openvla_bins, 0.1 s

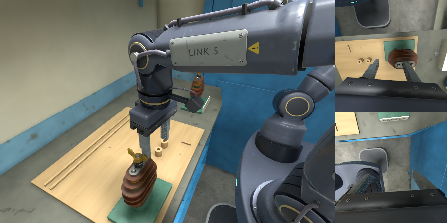R 389 -195 741, -2 83 56, 42 -50 76, 110. L -29 79 433, -2 83 56, -56 45 -69, 63. Base. Camera 534, 2 -83 -56

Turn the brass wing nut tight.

128 128 128 128 128 128 255 123 130 125 129 117 121 147 128 128 128
